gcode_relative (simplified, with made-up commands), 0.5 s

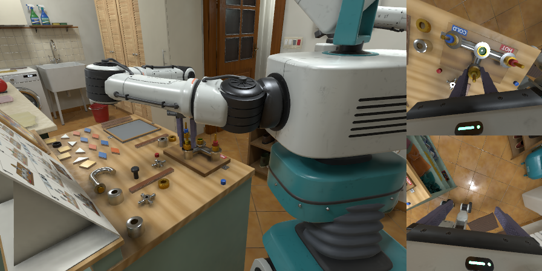R 384 -217 260, 0 0 -100, 0 -100 0, 128. L 418 310 79, 0 0 -100, -47 -88 0, 35. Base. Camera -369 389 481, 89 -16 -42, -18 -98 -2

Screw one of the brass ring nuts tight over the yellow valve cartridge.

T2 G91 G1 X0.4 Y-0.1 Z0.0 A-0.2 B-0.1 C0.0 S46.5
